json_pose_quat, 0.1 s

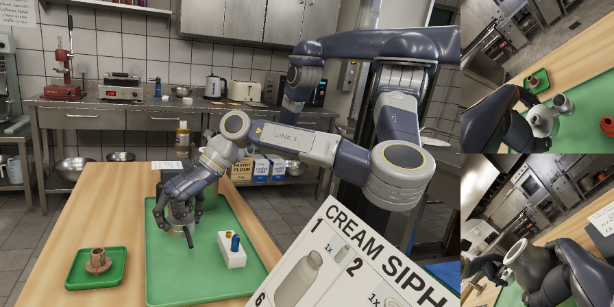R 477 6 956, 27 95 -18, 96 -28 0, 65, tips 16 10 125, 20 91 126, 4 89 125, -12 92 121, -27 93 107. L 576 197 924, 0 0 -100, -99 -15 0, 53, tips 15 -12 124, 24 -80 125, 6 -80 125, -10 -41 57, -21 -41 52. Base. Camera 664 758 1266, -30 -90 -30, -95 29 9
{"right": {"position": [0.477, 0.006, 0.956], "rotation": [0.387, -0.613, -0.461, -0.513], "gripper": 0.065, "thumb": [0.016, 0.010, 0.125], "index": [0.020, 0.091, 0.126], "middle": [0.004, 0.089, 0.125], "ring": [-0.012, 0.092, 0.121], "little": [-0.027, 0.093, 0.107]}, "left": {"position": [0.576, 0.197, 0.924], "rotation": [0.001, -0.758, 0.653, -0.001], "gripper": 0.053, "thumb": [0.015, -0.012, 0.124], "index": [0.024, -0.080, 0.125], "middle": [0.006, -0.080, 0.125], "ring": [-0.010, -0.041, 0.057], "little": [-0.021, -0.041, 0.052]}, "base": [0.000, 0.000, 0.000]}

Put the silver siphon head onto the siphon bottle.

{"right": {"position": [0.476, 0.005, 0.956], "rotation": [0.388, -0.612, -0.460, -0.513], "gripper": 0.051, "thumb": [0.015, 0.037, 0.121], "index": [0.021, 0.081, 0.127], "middle": [0.004, 0.082, 0.124], "ring": [-0.012, 0.086, 0.121], "little": [-0.027, 0.091, 0.108]}, "left": {"position": [0.560, 0.166, 0.967], "rotation": [0.000, -0.640, 0.769, -0.001], "gripper": 0.039, "thumb": [0.017, -0.044, 0.117], "index": [0.023, -0.063, 0.122], "middle": [0.005, -0.064, 0.121], "ring": [-0.011, -0.042, 0.057]}}
